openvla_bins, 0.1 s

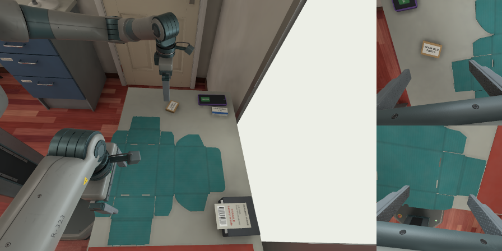R -216 186 522, -7 56 83, 2 83 -56, 128. L -93 -171 758, -8 55 83, 2 83 -55, 128. Base. Camera 713, 8 -55 -83

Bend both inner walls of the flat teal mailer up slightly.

128 131 132 128 128 128 255 128 128 128 128 128 128 255 128 128 128
